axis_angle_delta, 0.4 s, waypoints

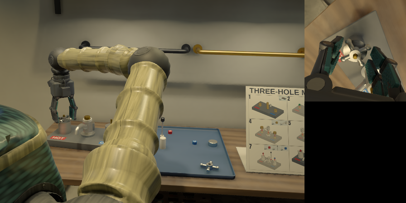R 764 313 102, 0 0 -100, 80 -60 0, 58. Base. Camera -203 -393 536, 90 31 -30, 33 -94 2

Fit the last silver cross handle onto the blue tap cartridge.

position: -0.1 -1.8 3.3
